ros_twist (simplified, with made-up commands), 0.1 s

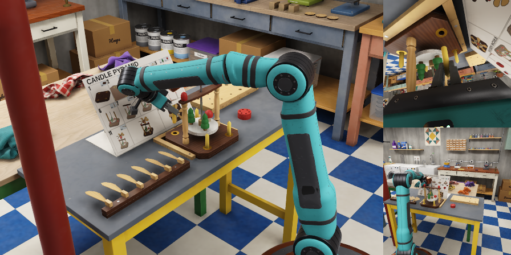R 663 61 124, -18 -69 -71, 97 -25 0, 12. Base. Camera -463 1129 904, 61 -63 -48, -73 -68 -3

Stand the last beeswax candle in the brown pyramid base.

twist: {linear: {x: -0.007, y: 0.002, z: -0.050}, angular: {x: 0.00, y: 0.00, z: 0.00}}
gripper: {position: 0.000}
cmd_vel: {linear: {x: 0.000, y: 0.000}, angular: {z: 0.00}}
